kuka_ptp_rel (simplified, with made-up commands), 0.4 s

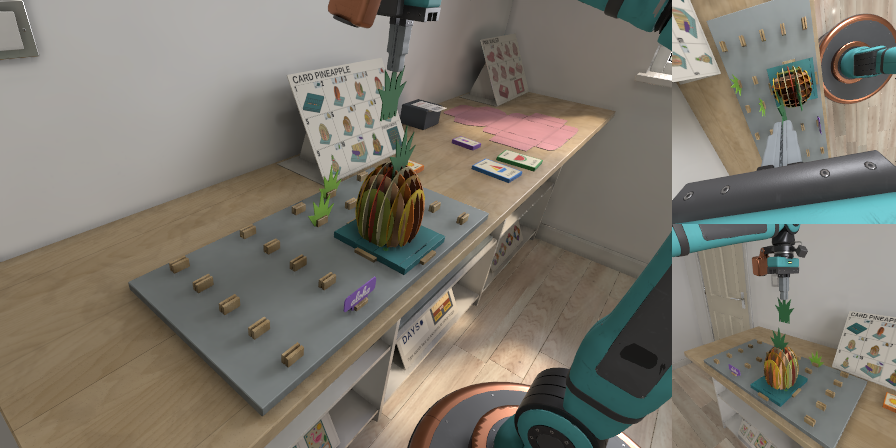R joints -18 -10 87 0 103 -90, 505 142 375, 0 0 -100, -95 -31 0, 1. Camera -91 628 520, 71 -46 -53, -51 -86 6

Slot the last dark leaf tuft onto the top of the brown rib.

PTP_REL {A1 0.29, A2 -2.01, A3 8.09, A4 0.01, A5 -6.05, A6 -0.28}
GRIP(0.3)
